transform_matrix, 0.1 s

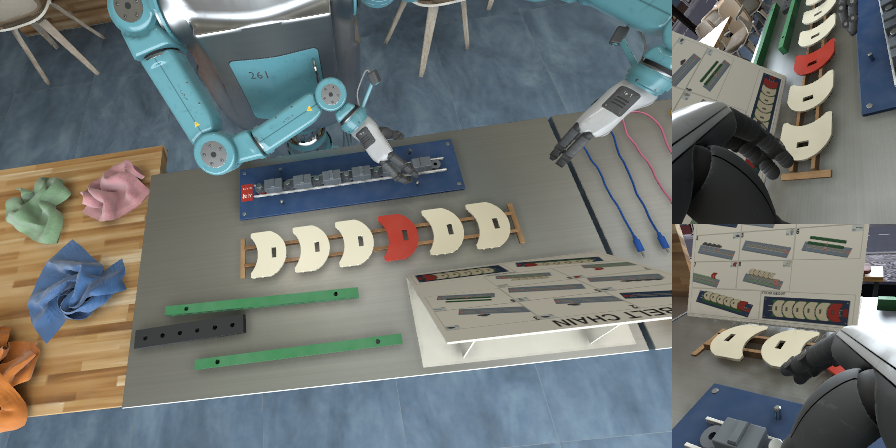R 334 268 76, -2 72 -69, 100 4 1, 96, tips 15 -12 123, 23 102 125, 6 106 125. L 416 572 154, 0 0 -100, -58 81 0, 56, tips 15 -11 124, 21 -82 126, 4 -83 125. Base. Camera 751 121 736, -38 -5 -93, 11 99 -10
right matrix: -0.032 0.999 -0.020 0.334 0.692 0.037 0.721 0.268 0.721 0.009 -0.693 0.076; gripper: 0.096; thumb: 0.015 -0.012 0.123; index: 0.023 0.102 0.125; middle: 0.006 0.106 0.125
left matrix: -0.812 -0.584 0.000 0.416 -0.584 0.812 0.001 0.572 -0.001 0.001 -1.000 0.154; gripper: 0.056; thumb: 0.015 -0.011 0.124; index: 0.021 -0.082 0.126; middle: 0.004 -0.083 0.125
base: 0.000 0.000 0.000

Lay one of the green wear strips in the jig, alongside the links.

right matrix: -0.032 0.999 -0.020 0.349 0.714 0.037 0.699 0.258 0.699 0.008 -0.715 0.076; gripper: 0.081; thumb: 0.015 0.002 0.124; index: 0.024 0.095 0.126; middle: 0.006 0.094 0.125
